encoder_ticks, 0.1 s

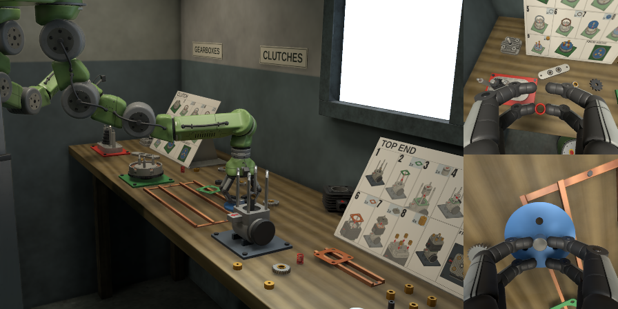R joints 37 14 43 36 142 114 -40, 486 -502 19, -1 0 -100, -82 57 0, 17, tips 19 -17 131, 18 16 132, -18 14 131, -18 -14 131. L joints 27 -24 80 59 54 -99 86, 583 339 201, 63 -12 -77, -19 -98 0, 11, tips 19 14 131, 18 -14 130, -18 -14 131, -18 14 130. Torso joints 729. Base. Camera -682 -1541 548, 72 66 -23, 68 -73 1
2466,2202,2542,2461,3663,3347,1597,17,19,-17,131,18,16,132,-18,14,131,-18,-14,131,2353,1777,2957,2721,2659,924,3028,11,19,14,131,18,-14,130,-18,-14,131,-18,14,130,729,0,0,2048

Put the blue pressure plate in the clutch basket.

2466,2203,2541,2461,3663,3347,1598,19,19,-19,131,18,16,130,-18,9,131,-18,-9,131,2353,1777,2957,2720,2659,924,3028,11,19,14,131,18,-14,131,-18,-9,128,-18,9,128,729,0,0,2048
